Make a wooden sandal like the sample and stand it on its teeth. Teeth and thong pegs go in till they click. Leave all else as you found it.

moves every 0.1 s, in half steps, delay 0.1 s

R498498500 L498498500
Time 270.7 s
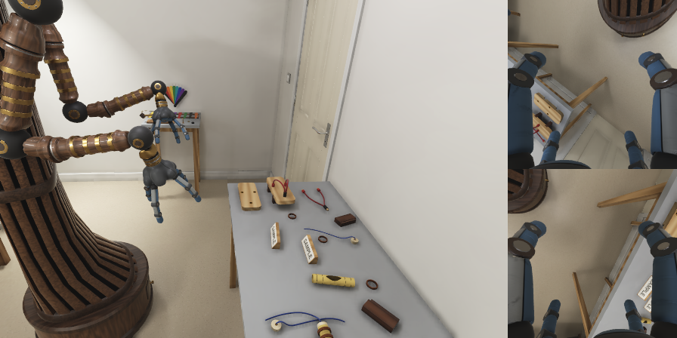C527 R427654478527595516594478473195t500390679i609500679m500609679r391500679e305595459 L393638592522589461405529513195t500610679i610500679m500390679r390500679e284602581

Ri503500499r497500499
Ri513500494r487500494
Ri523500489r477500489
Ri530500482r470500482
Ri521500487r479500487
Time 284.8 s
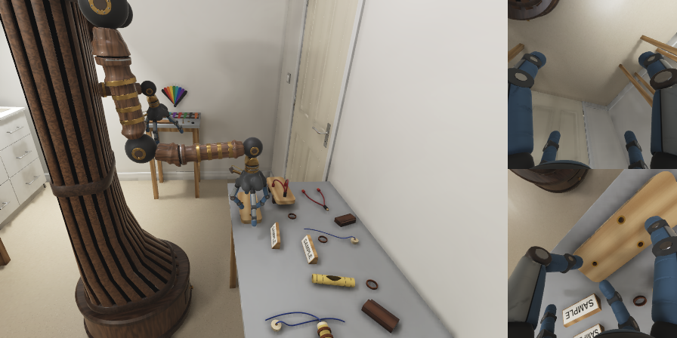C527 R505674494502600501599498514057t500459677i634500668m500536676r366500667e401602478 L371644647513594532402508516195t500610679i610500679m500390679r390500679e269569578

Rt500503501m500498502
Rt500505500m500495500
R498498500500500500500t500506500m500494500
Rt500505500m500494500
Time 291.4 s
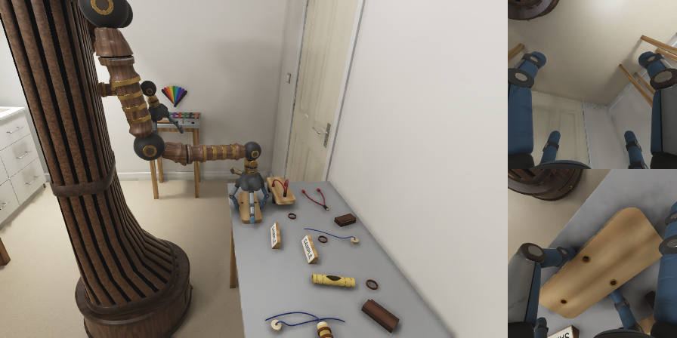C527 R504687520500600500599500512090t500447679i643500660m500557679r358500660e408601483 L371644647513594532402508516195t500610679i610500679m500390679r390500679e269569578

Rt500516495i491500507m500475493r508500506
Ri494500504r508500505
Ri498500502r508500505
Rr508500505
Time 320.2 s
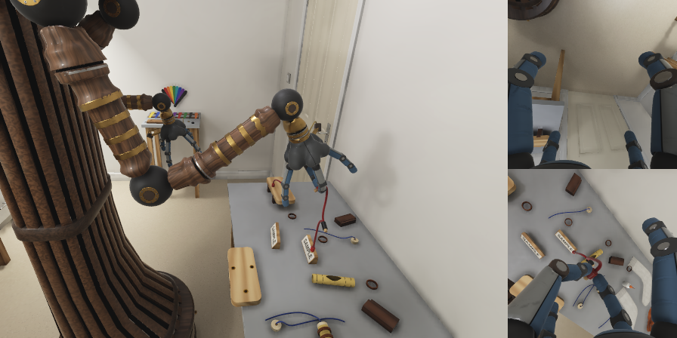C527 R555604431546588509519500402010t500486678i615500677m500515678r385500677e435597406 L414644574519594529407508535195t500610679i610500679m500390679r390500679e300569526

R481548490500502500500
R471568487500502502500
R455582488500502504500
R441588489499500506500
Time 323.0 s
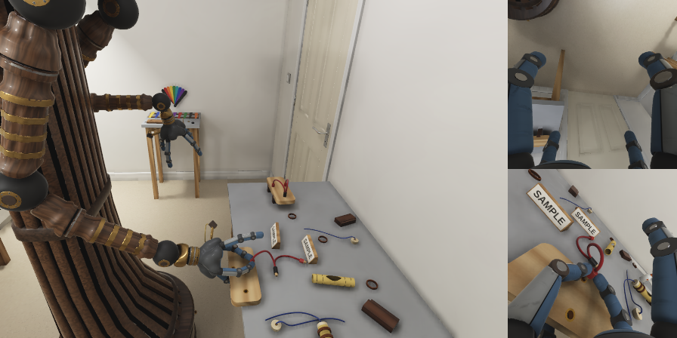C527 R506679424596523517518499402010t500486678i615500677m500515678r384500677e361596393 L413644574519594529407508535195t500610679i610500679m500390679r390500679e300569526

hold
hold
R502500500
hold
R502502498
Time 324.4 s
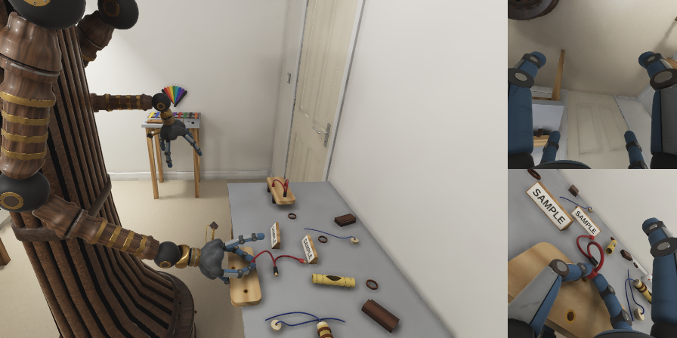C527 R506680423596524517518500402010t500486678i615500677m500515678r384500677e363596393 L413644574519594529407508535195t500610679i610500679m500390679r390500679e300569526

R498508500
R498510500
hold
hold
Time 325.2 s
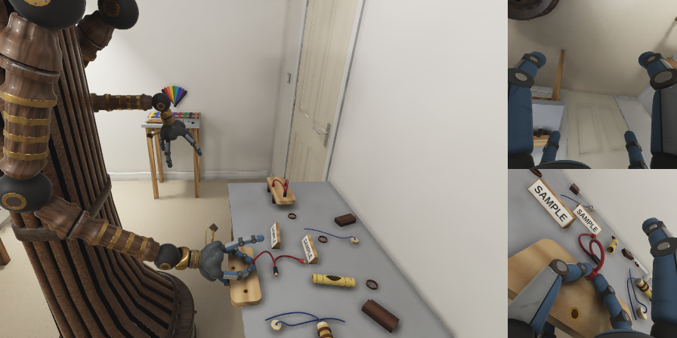C527 R506682423596524517518500402009t500486678i615500677m500515678r384500677e363597393 L413644574519594529407508535195t500610679i610500679m500390679r390500679e300569526

R500500498
hold
hold
Rt500505497m500493497
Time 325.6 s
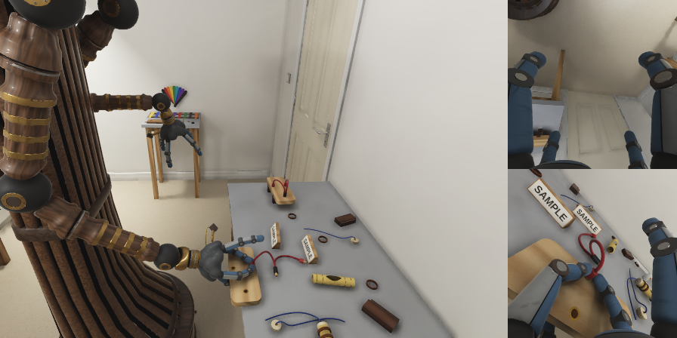C527 R506682423596524517518500402009t500486678i615500677m500515678r384500677e363597393 L413644574519594529407508535195t500610679i610500679m500390679r390500679e300569526

Rt500502499m500498499
Rt500499500m500501500
Rt500499500m500501500
Rt500498500m500502500
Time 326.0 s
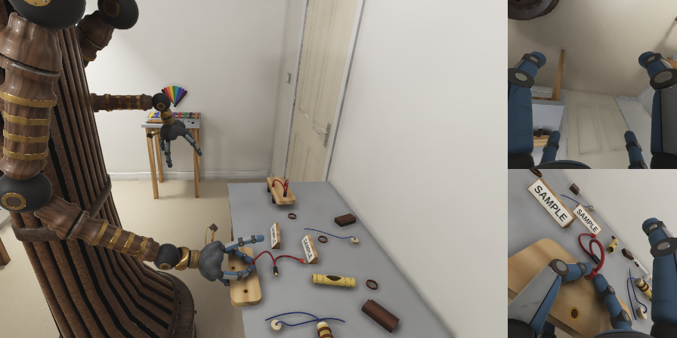C527 R506682423596524517518500402012t500484678i615500677m500516678r384500677e363597393 L413644574519594529407508535195t500610679i610500679m500390679r390500679e300569526

Rt500498500m500502500
Rt500495500i506500497m500505500r494500497
Rt500495500i517500491r484500491
Ri523500486r480500488
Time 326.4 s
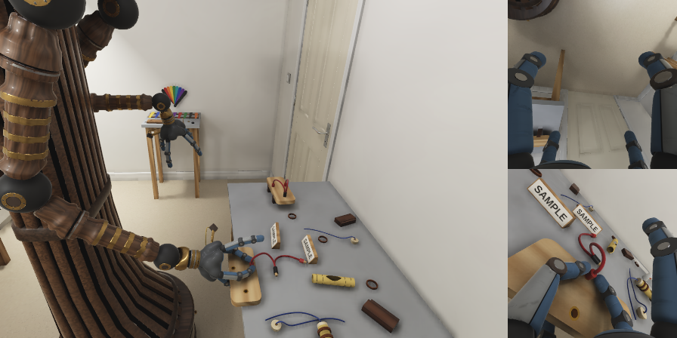C527 R506682423596524517518500402020t500480678i619500676m500520678r381500675e363597393 L413644574519594529407508535195t500610679i610500679m500390679r390500679e300569526

Rm500502501r480500487
R500500500500502504500i513500490r485500490
R502496500497502516500t500499501i509500493r491500493
R504492502495500531500i506500495r495500496
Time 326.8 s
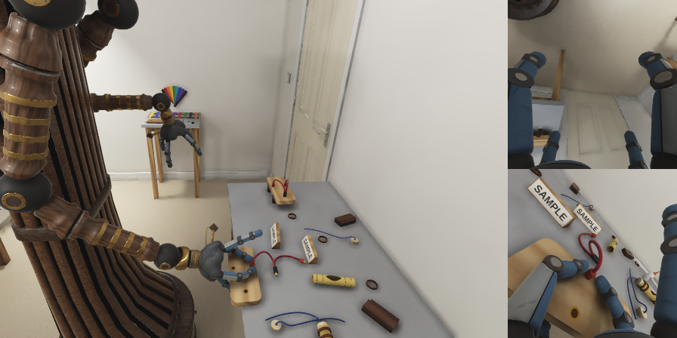C527 R506683423595527516517500401025t500478678i641500662m500522679r357500661e361596394 L413644574519594529407508535195t500610679i610500679m500390679r390500679e300569526

R504492502494500541500
R506490501492500545500
R506490501492500545500i503500497e500502546
R506492501492500547500e519508534
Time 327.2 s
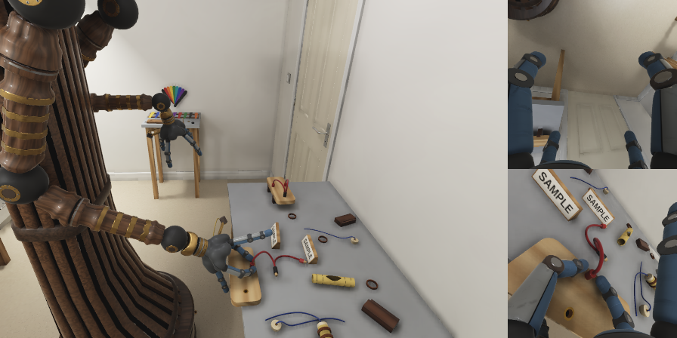C527 R507681424582555514517500401026t500477679i642500661m500522679r354500658e358595403 L413644574519594529407508535195t500610679i610500679m500390679r390500679e300569526

R508492499492500549500e539514529
R510492499492500549500t500502499i503500497m500498499
R508494499493500551500t500505497i501500499m500494497r502500501
R510494499493500553500t500502499i503500497m500499499r500500499
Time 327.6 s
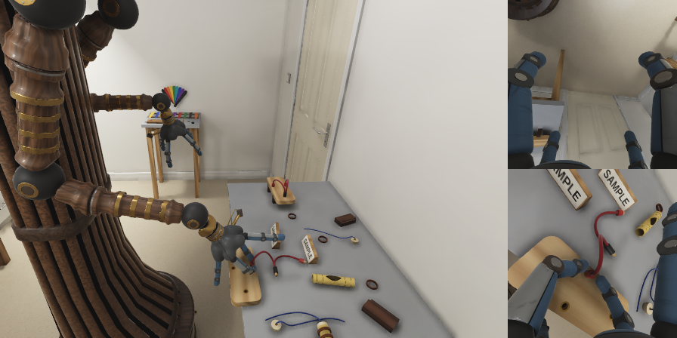C527 R507681424557581510517500401024t500478679i642500661m500521678r354500658e369599408 L413644574519594529407508535195t500610679i610500679m500390679r390500679e300569526

R510494503491500555500t500503499i503500497m500496499r501500501
R510494501489500557500t500505498i499500500m500493497r505500505
R510494501491500555500t500506497i495500504m500491496r508500506
R510494501492500549500t500497502i508500493m500504502r498500498
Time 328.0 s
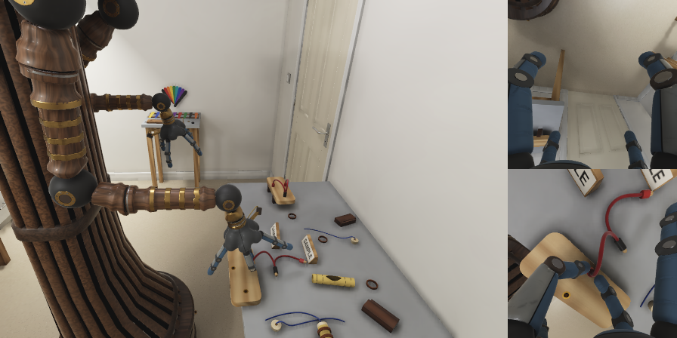C527 R508680424521598503516499401012t500484676i638500664m500515676r358500661e394603406 L413644574519594529407508535195t500610679i610500679m500390679r390500679e300569526

R506496501495500535500t500494503
R502498502498500518500t500494503i509500492
Rt500498501
hold
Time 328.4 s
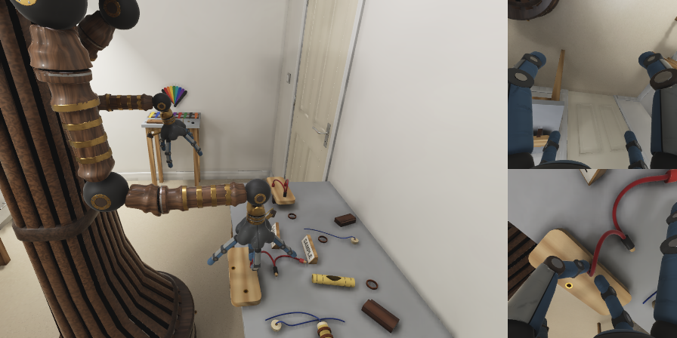C527 R508679424500600499516499401022t500479679i646500658m500520678r354500658e406603406 L414644574519594529407508535195t500610679i610500679m500390679r390500679e300569526

Rt500501500
hold
hold
R500498502502498500500
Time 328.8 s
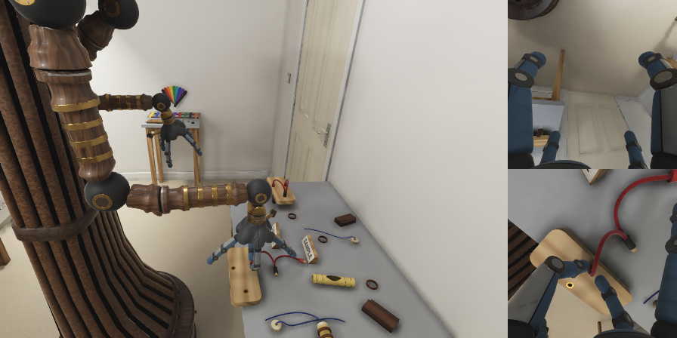C527 R508679424500600499516499401021t500479679i646500657m500520678r354500658e407603406 L413644574519594529407508535195t500610679i610500679m500390679r390500679e300569526

R498498504t500503500m500499501
R496498502502498498500t500505500m500496501
Rt500505500
Rt500506500m500494500
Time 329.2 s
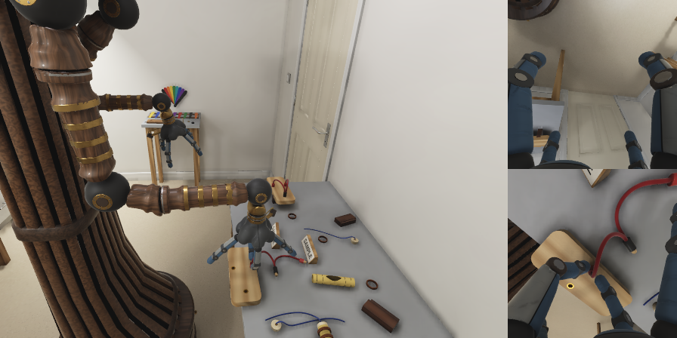C527 R508679425500600500518500402016t500483679i646500657m500518679r354500658e406603406 L414644574519594529407508535195t500610679i610500679m500390679r390500679e300569526

Rt500506500m500494500
Rt500506500m500499499
Rt500505496i498500502m500490494r502500501
Ri495500504r505500504
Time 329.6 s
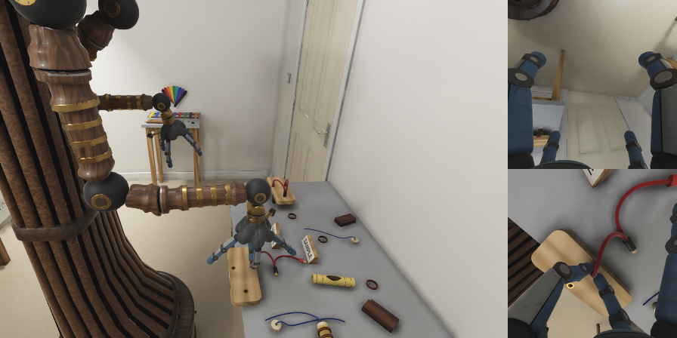C527 R508679425500600500518500402009t500488680i646500657m500517680r354500658e406603406 L413644574519594529407508535195t500610679i610500679m500390679r390500679e300569526

Rt500505497i493500506m501488495r506500505
R498504498t500506498i494500505
R498508498i495500504r504500504
R498516498r503500503
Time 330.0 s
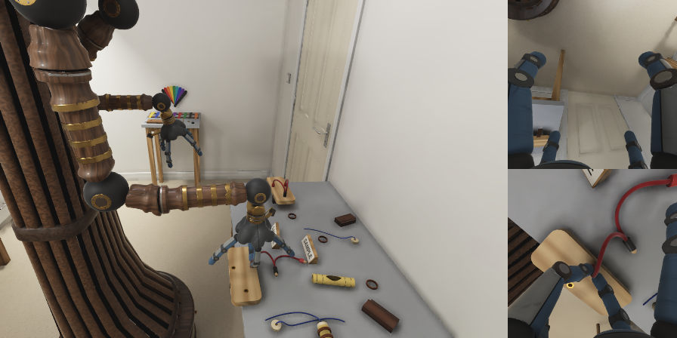C527 R508679425501600500518500402004t500489679i639500663m500513679r360500663e406603406 L413644574519594529407508535195t500610679i610500679m500390679r390500679e300569526

R498524498r503500502
R496528498i499500501r498500499
R496530498r498500499
R498524498r501500501
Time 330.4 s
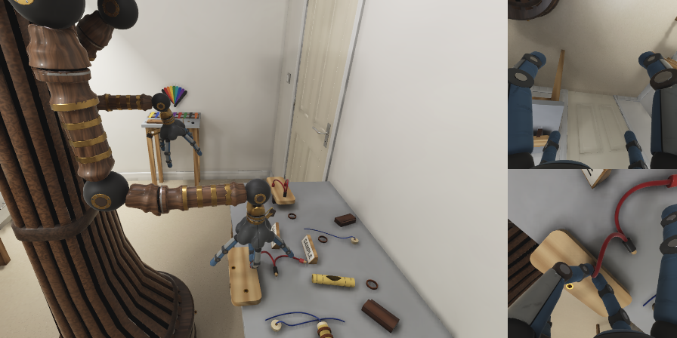C527 R508679425501600500518500402004t500489679i637500665m499513679r362500664e406603406 L413644574519594529407508535195t500610679i610500679m500390679r390500679e300569526

R498516498m501491496r503500502
R498508498t500502498i501500499m501494497r497500497
R498500498t500496499i506500495m500501499r491500492
R498498498t500492500i509500493m500506500r489500491
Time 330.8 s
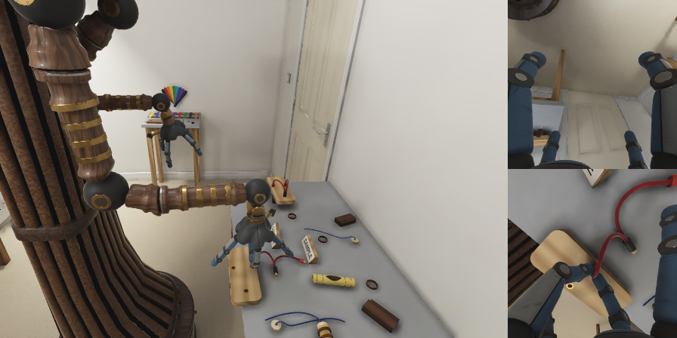C527 R508679425501600500518500402005t500488679i637500665m500513679r365500667e406603406 L413644574519594529407508535195t500610679i610500679m500390679r390500679e300569526

Rt500492500m500507500r492500493
R498502498t500495501i504500496m501507501r493500494
R498508498m500503501
R498510500
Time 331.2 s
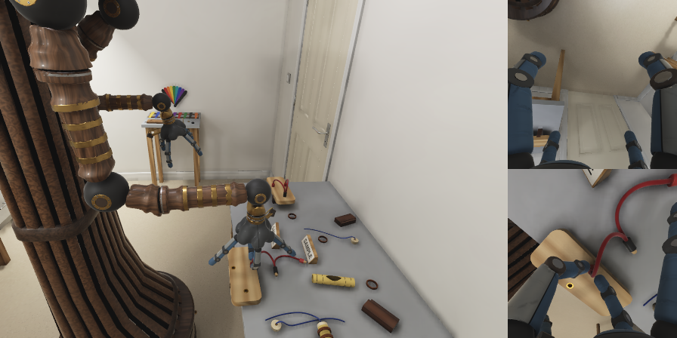C527 R508680424500600500518500402020t500480679i645500658m500520679r359500662e406603406 L414644574519594529407508535195t500610679i610500679m500390679r390500679e300569526

R500510500m500499500r496500496
hold
Rr497500497
Rt500503500m500498500r497500497
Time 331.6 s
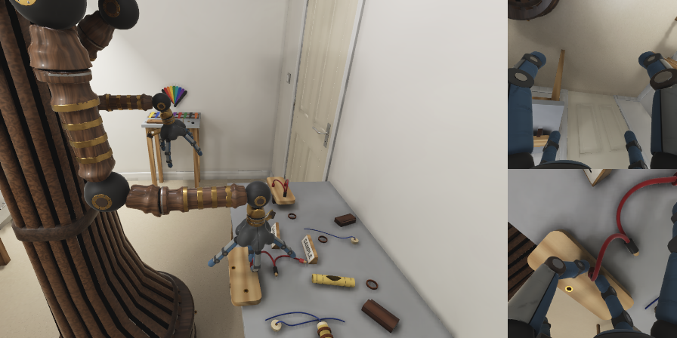C527 R508681425500600500518500402020t500480679i646500657m500520679r357500660e406603406 L414644574519594529407508535195t500610679i610500679m500390679r390500679e300569526

Rt500506500m500495500
Rm500495500
Rt500506500m500494500
Rt500503498i500500501m500495497
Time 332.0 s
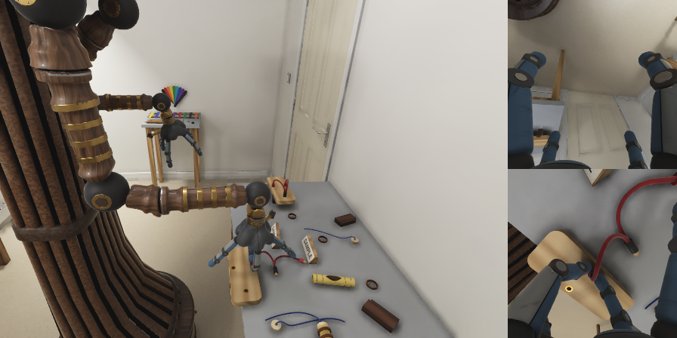C527 R508681425500600500518500402013t500485680i646500657m500517680r358500661e406603406 L413644574519594529407508535195t500610679i610500679m500390679r390500679e300569526

Rt500510494i497500503m500485491r499500499
Rt500516489i493500506m500476484r503500502
Rt500518488i492500506m500474482r506500505
Rt500518489i492500506m500474483r507500505
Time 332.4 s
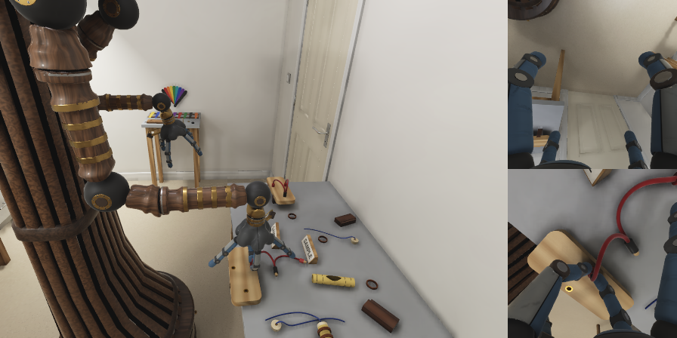C527 R508681425500600500518500402009t500486678i641500661m500515679r363500665e406603406 L414644574519594529407508535195t500610679i610500679m500390679r390500679e300569526

R498496498i492500506r505500503
R498494498i492500505r504500503
R498494498i492500505r507500504
R498494500i492500505
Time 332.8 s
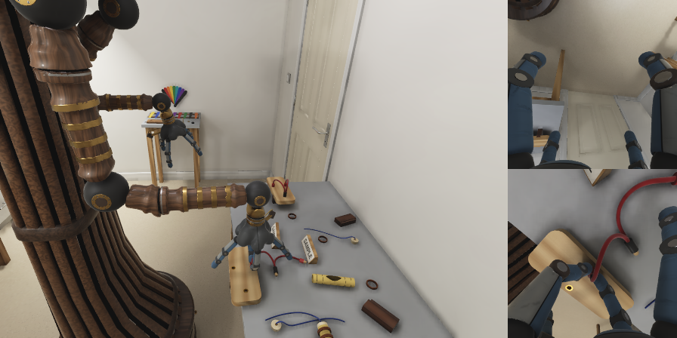C527 R508681424500600500518500402009t500486678i631500668m500515678r369500669e406603406 L414644574519594529407508535195t500610679i610500679m500390679r390500679e300569526

Ri492500505r503500502
Ri491500505r505500502
R500498498i491500504r504500502
hold
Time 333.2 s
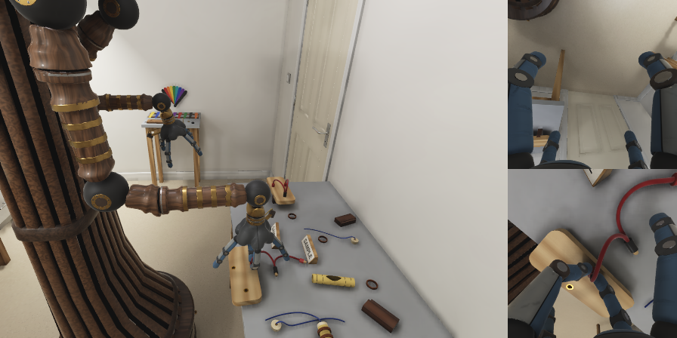C527 R508680425500600500518500402009t500486678i621500674m500515678r377500674e406603406 L414644574519594529407508535195t500610679i610500679m500390679r390500679e300569526

Ri496500502r504500502
hold
R498496498
R496496498r503500501
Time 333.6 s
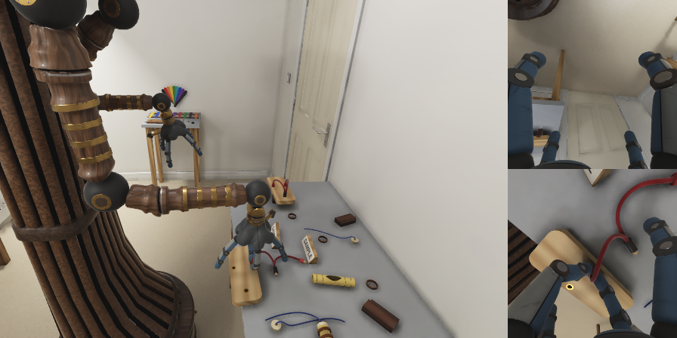C527 R508680425500600501518500402009t500486678i616500677m500515678r381500676e406603406 L414644574519594529407508535195t500610679i610500679m500390679r390500679e300569526

hold
hold
hold
R502498500
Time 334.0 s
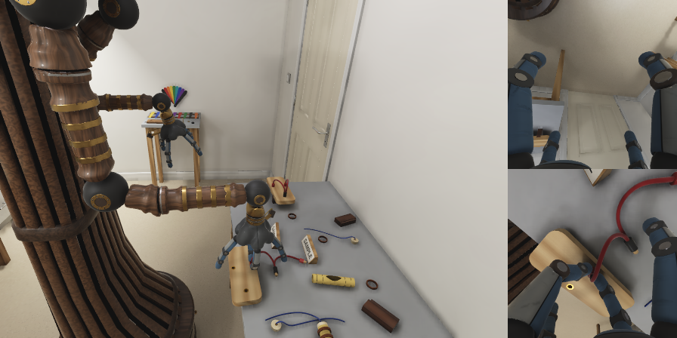C527 R508680424500600501518500402009t500486678i616500677m500515678r384500677e405603406 L414644574519594529407508535195t500610679i610500679m500390679r390500679e300569526

R506500501t500516490m500476485r501500500
R510502501
R510504501t500516491m500477486
R506504499500502500500t500515491
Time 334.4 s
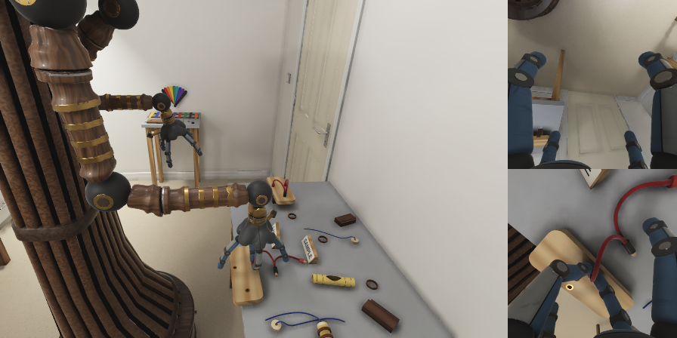C527 R510681425500600500518500402009t500486678i616500677m500515679r385500677e408603405 L414644574519594529407508535195t500610679i610500679m500390679r390500679e300569526

R502504500t500512493m500483490
R500502498500500500500t500504498m500494497
Rt500499500m500501500
Rt500499500
Rt500499499m500501499
